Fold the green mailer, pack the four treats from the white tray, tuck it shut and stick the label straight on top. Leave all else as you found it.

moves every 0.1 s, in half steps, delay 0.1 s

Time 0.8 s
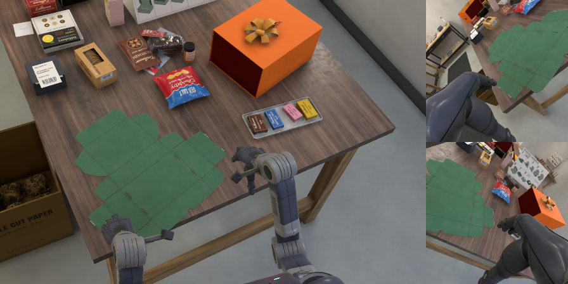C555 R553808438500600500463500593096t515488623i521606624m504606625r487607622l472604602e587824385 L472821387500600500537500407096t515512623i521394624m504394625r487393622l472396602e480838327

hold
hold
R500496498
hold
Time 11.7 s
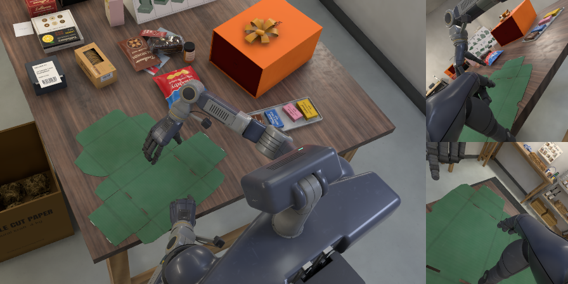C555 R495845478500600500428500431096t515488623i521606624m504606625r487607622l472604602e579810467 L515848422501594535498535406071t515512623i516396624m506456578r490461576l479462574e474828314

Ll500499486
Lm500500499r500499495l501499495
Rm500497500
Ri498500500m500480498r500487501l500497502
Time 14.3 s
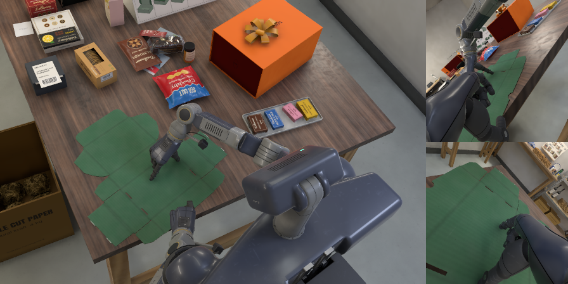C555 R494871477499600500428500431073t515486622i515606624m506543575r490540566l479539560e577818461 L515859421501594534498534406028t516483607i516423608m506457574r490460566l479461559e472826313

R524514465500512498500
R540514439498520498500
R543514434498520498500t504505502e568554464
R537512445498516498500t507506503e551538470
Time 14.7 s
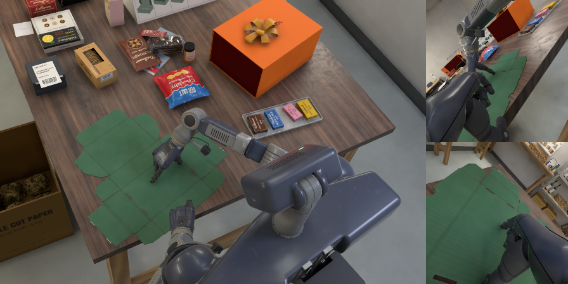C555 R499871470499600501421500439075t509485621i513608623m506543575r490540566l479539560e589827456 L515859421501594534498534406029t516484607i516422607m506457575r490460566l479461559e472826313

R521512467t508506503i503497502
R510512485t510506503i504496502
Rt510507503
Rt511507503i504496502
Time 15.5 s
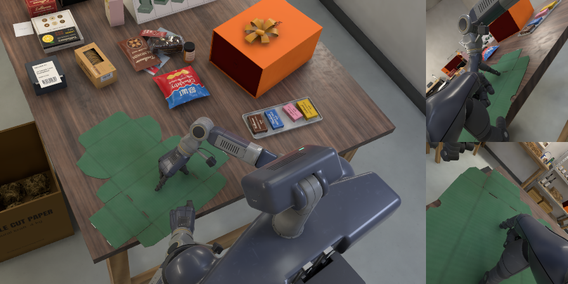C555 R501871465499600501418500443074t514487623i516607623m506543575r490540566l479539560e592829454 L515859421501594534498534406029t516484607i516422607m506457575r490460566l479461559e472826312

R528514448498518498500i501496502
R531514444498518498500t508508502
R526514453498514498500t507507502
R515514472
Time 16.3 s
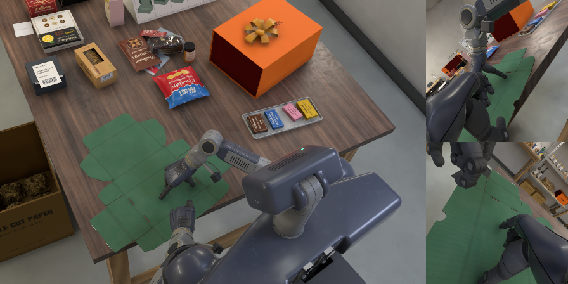C555 R506871456499600501411500454071t516488623i516605624m506543575r490540566l479539560e599836445 L515859421501594534498534406029t516484607i516422607m506457575r490460566l479461559e472826313

Rt506506502
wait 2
R505494497 L507532517503518505500
R501480504t506506502 L513564532505532509500
R487480528498490500500t503503501i501498501 L508580526507524507500
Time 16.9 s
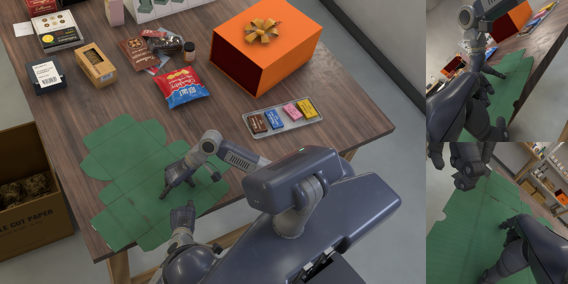C555 R506870455500600501411501454066t520492625i517603625m506543575r490540566l479539560e598835446 L516864424502594535489535407030t516484607i516422607m506457575r490460566l479461559e469826316

R478490551500478498500t496496499i499502499 L504576513510510502500
R475498559502472498500t494494498i498503499 L499550508
R475504555502472498500 L493518509
R484526538500482498500t497497499 L485500516
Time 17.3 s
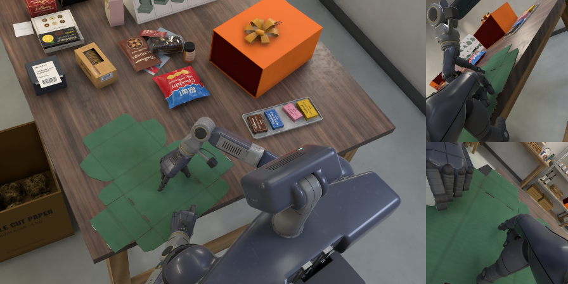C555 R501869466502600501420502441069t517489624i516603625m506543575r490540566l479539560e588826457 L516877427503592539481539410030t516484607i516422607m506457575r490460566l479461559e472828316

R493546517500492500500 L480496521
R499536504 L485490516
R502534500 L491484509498500502500
L493480507496498501500
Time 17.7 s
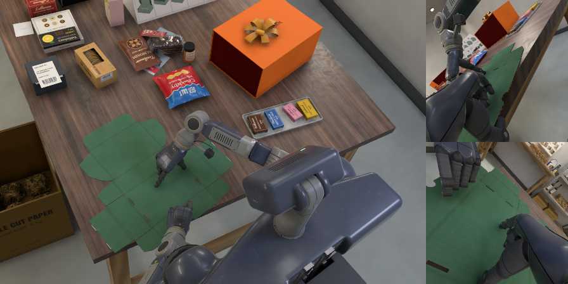C555 R500871470500600501424500435073t516487623i516606624m506543575r490540566l479539560e586824457 L513875431503592539481538410030t516484607i516422607m506457575r490460566l479461559e468827320

Rt498501500 L493476509494494499500
Ri499500500 L490472511492490499500
L486468512492488499500
Rt497502501i498500500 L483466518492486499500
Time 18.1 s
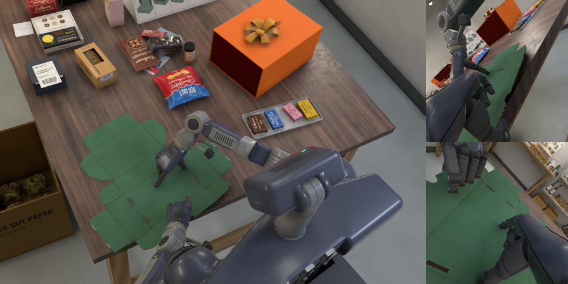C555 R499871470500600501424500435073t517487623i516606624m506543575r490540566l479539560e586824457 L512870432501594534486534407031t517486608i516422607m506457575r490460566l479461559e467827324

L476466523490482496500t498497498
L471468530488480496500
Rt497502500 L462472533488480496500t497497498
L447478528492484497500t497497498
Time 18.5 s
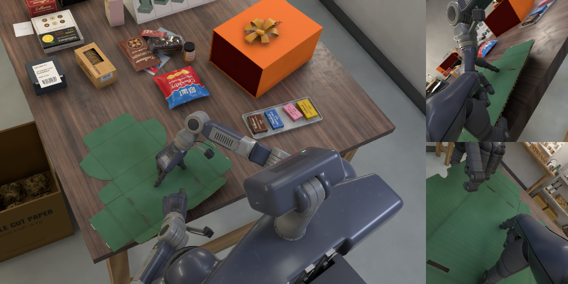C555 R499871470500600501424500435073t516487623i515606624m506543575r490540566l479539560e586824457 L507864436499596528500528404030t517485607i516422607m506457575r490460566l479461559e467829330

Rt497503501 L434486522498488500500t497498498
L427496513502494500500
Ri503498501 L426506507504498501500t497499499
L428514505506500501500t496499499
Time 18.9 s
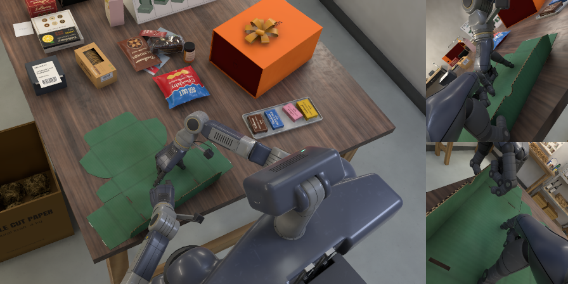C555 R499871470500600501423501436073t516488623i512607623m506543575r490540566l479539560e585824457 L495861439498596527507527404028t517483606i516422607m506457575r490460566l479461559e463825329

Ri504497501 L439520505t496500499
Rt496502501i504497502 L453524505504500501500
L467524507
Ri505496502 L479518505t498501500
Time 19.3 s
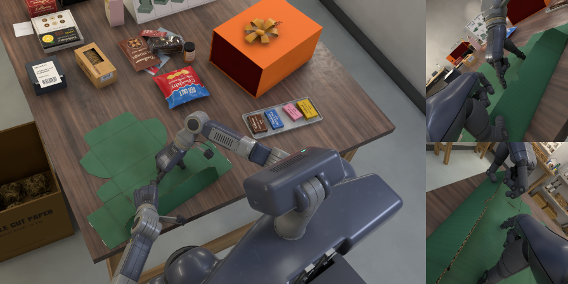C555 R499871470500600501423501436073t516487623i513607623m506543575r490540566l479539560e586824457 L485864440498595530507530405028t515482606i516422607m506457575r490460566l479461559e461822326

L486506502
Ri505496502 L488480502498508502500t497502500
Ri505495502 L491450503494518501500t497502500
L495432503494524501500t498502500
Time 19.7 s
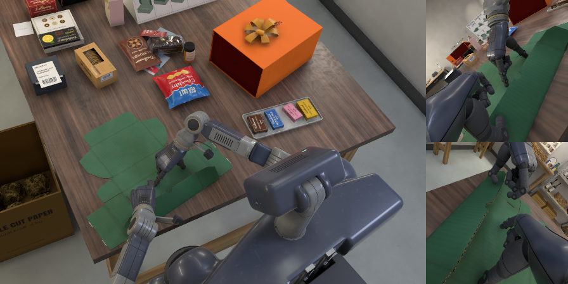C555 R499871470500600501423501437073t516487623i514607623m506543575r490540566l479539560e586824457 L483861440499596529503529404029t515483607i516422607m506457575r490460566l479461559e454814328

Rt495503500i505494502 L500434502494524499500
L504458501496516499500t501501500
L502484502t502500500
Rt493504501
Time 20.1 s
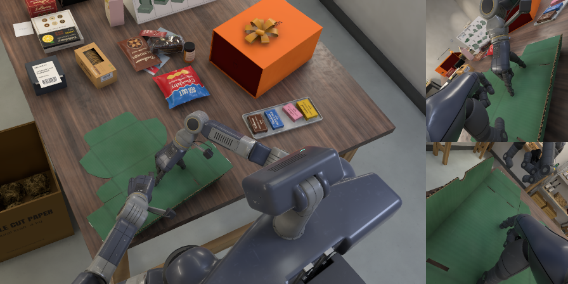C555 R499871470499600501422500437074t517486622i515607623m506543575r490540566l479539560e586824457 L483850440503597526490526404030t514485607i516422607m506457575r490460566l479461559e445798332

Rt493505501i504492503 Lt502499500
Ri504491503
Rt493505501i504489504
Ri504487504 L500502502
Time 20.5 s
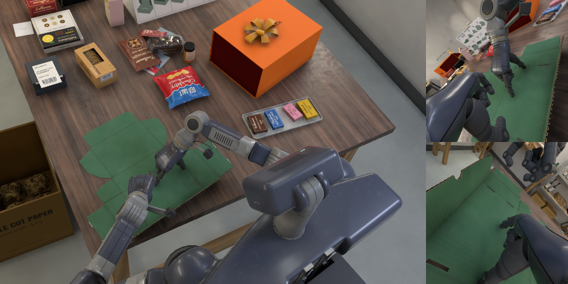C555 R499871470499600501422500437073t516487623i515607623m506543575r490540566l479539560e586824457 L483850440503597526490526404029t516484607i516422607m506457575r490460566l479461559e445798332

Rt493505501i504486504 L500504502
Rt493506501i504485504
Rt492506501
Rt492507501 L500500502
hold
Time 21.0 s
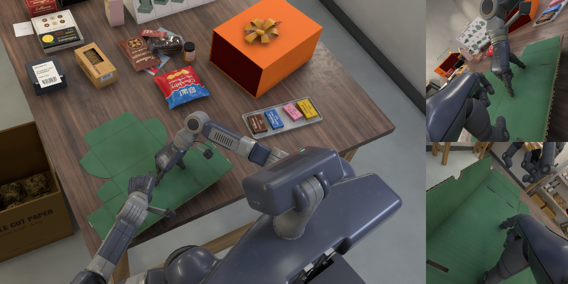C555 R498871470499600500422499437074t516486622i515606623m506543575r490540566l479539560e586825457 L483850440503597526490526404029t516484607i516422607m506457575r490460566l479461559e445799332

hold
Rt492508502
hold
Rt492509502
hold
L493502503496500501500
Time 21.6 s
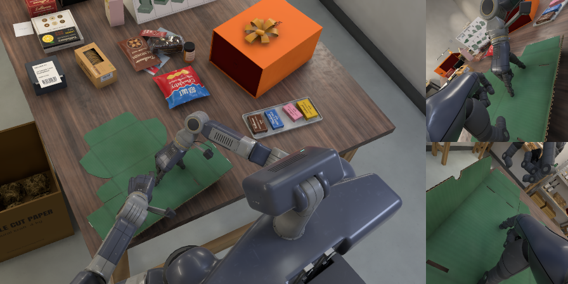C555 R498871470499600500422499437073t515486622i515606623m506543575r490540566l479539560e586825457 L483850440503597526490526404029t516484607i516422607m506457575r490460566l479461559e445798332

Rt493509502 L459506514482504509500
Rt493510502 L425508525467506519500
L408504534460508524500
L410502532462510522500
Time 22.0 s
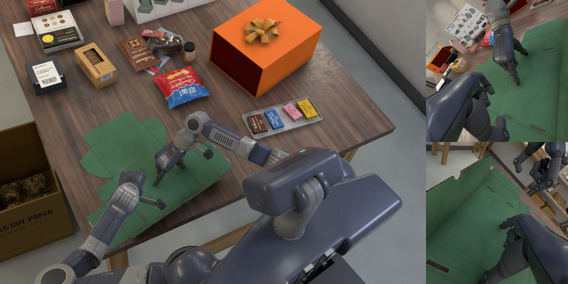C555 R499871470499600500422499437073t515486623i515606623m506543575r490540566l479539560e586825457 L469852443491599505484504401029t516484607i516422607m506457575r490460566l479461559e440779346

L432500524480522509500
L451502513499534494500
Rt492511502 L458502510508540485500e505580470
L456502509511546483500e517616484
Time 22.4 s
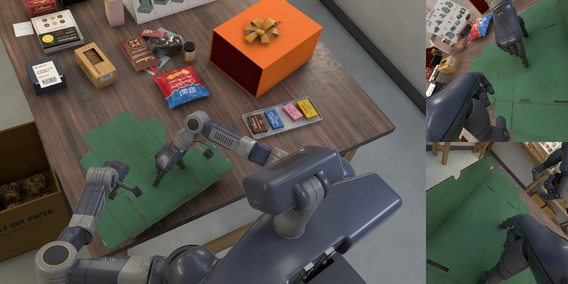C555 R499871470499600501422500437073t515487623i515606623m506543575r490540566l479539560e586825457 L457852447492600501463498407029t516484607i516422607m506457575r490460566l479461559e440782349

L456506511511552481500e525604510
L460514512511554481500
Rt493511502 L466522511511552481500
L472548510508536487500
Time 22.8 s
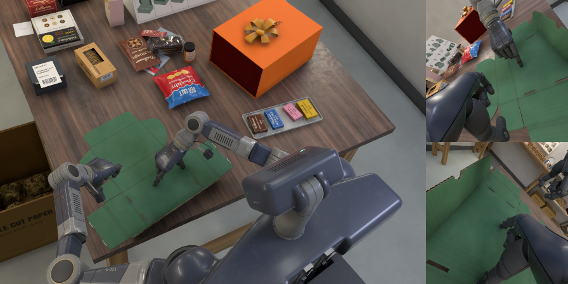C555 R499871470499600501422500437073t515487623i515606623m506543575r490540566l479539560e586824457 L448854449509599510431513428029t516484607i516422607m506457575r490460566l479461559e445798356

L479574507
Rt493512502i503485504 L488560502
L494524501
Rt493512502
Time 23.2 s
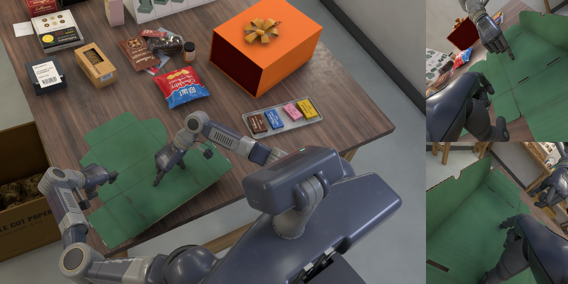C555 R499871470499600501422500437073t515487623i515606623m506543575r490540566l479539560e586824457 L446865450512599511427516433029t516484607i516422607m506457575r490460566l479461559e449803362

Rt494512502
Rt495512502
Rt495511502
Rt495509502
Rt495508501 L500500502
Rt495507501
L500500502
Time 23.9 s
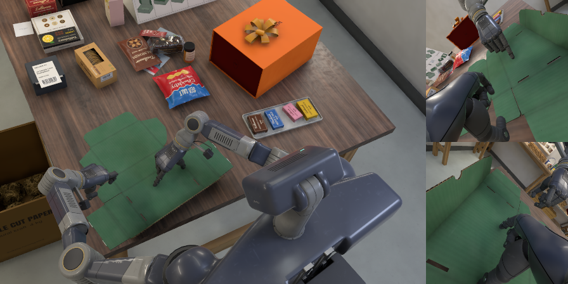C555 R499871470499600501422500437073t515487622i515606623m506543575r490540566l479539560e586824457 L445865450512599510427516433029t516484607i516422607m506457575r490460566l479461559e449803362

Rt496506500
hold
hold
Rt496506501
hold
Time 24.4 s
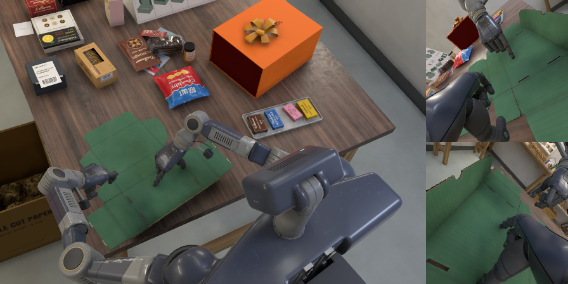C555 R499871470499600501423500437073t516487622i515606623m506543575r490540566l479539560e586824457 L445865450512599510427516433029t516484607i516422607m506457575r490460566l479461559e449803362

hold
hold
Rt497506501 L500526502
L500550502e511514518
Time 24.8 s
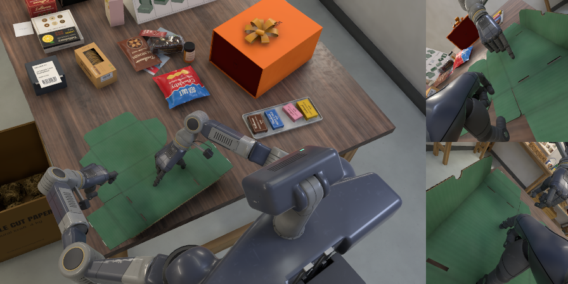C555 R499871470499600501423500437073t516487622i515606623m506543575r490540566l479539560e586824457 L445866450512599511427516433029t516484607i516422607m506457575r490460566l479461559e449803363

L502550502
L504536503
L513518510
L521506520
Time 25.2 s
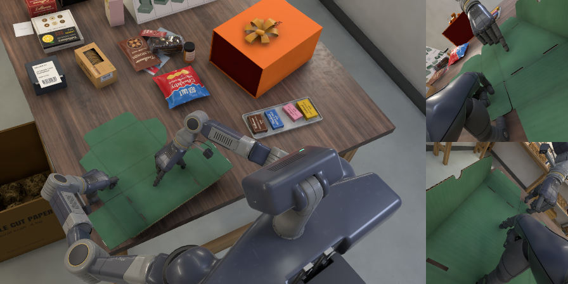C555 R499871470499600501423500436073t516486622i515606623m506543575r490540566l479539560e586824457 L446874451512599510427516433029t516483607i516422607m506457575r490460566l479461559e452806366

R504534499 L520504517t500501500
R500534500
Lt499497499
hold
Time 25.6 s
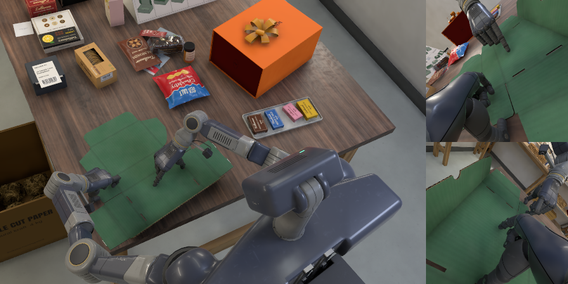C555 R498871470499600500423499436073t517486622i517604624m506543575r490540566l479539560e585824458 L447874452511599510428515432033t516487608i516422607m506457575r490460566l479461559e452806367

Ri501487503 Lt499496499
Lt499495498
hold
Ri500487503 L515502510500502498500t499494498
L517494511498502500500
L520484515498502502500t498494498
Ri500487503 L524476518495502503500t499493497
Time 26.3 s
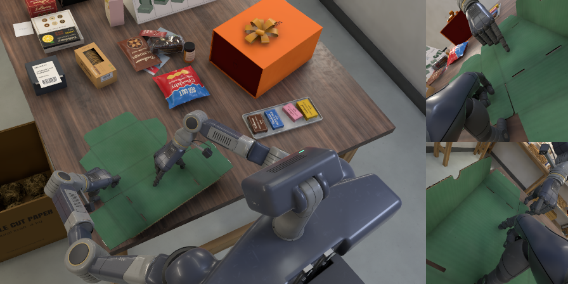C555 R498871470499600500423499436071t516487622i517603624m506543575r490540566l479539560e585824458 L447873452509599509427512432032t516486608i516422607m506457575r490460566l479461559e451805366

Rt496506501i499488503 L525474520495502505500
Rt497504500 L531474521495500505500t500492496
L535472524498500500500e495484507
Ri500489502 L540474529506502491500t500492495e501496508
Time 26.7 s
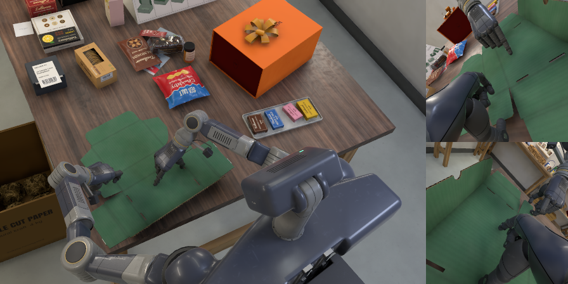C555 R498871470498600500423498436070t515488622i515602625m506543575r490540566l479539560e585824458 L449866454505600505428507431032t515486608i516422607m506457575r490460566l479461559e449801366

L547480534510504485500t501491495e507508507
L537484532510502487500t501500499e509512506
L535482532512500488500t501505502e509510507
L541488535512500488500t500506502e512512512
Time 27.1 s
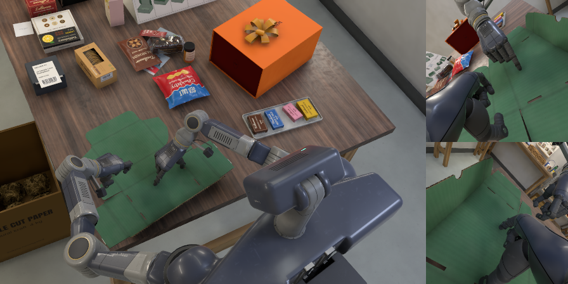C555 R498871471498600500423499436070t515489622i515604624m506543575r490540566l479539560e585824458 L459862461514598513427519434026t516480605i516422607m506457575r490460566l479461559e451803369

L543498537512500488500e515516519
L541512535510500487500
L536522530510498489500t500501500
L529530525509498491500
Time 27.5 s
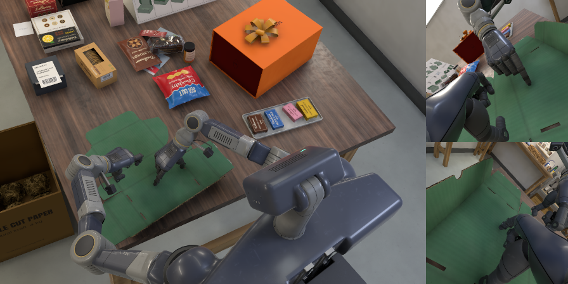C555 R498871471498600500423498436070t515489622i515604624m506543575r490540566l479539560e585824458 L468864469523595521430531436029t516483607i516422607m506457575r490460566l479461559e455807372

L521532520507500491500
L514532512505500493500
L507526507
L501520504502500498500
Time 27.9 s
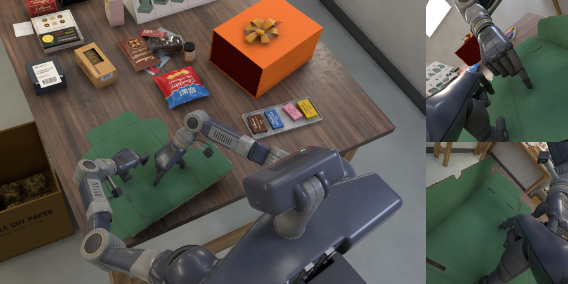C555 R498871471498600500423498436070t515489622i515604624m506543575r490540566l479539560e585824458 L472870472527593524432537437029t516484607i516422607m506457575r490460566l479461559e460811376

L498490498500500500500
Rt498504501 L494446487498500502500e468478469
L494418471497500504500
L503420452
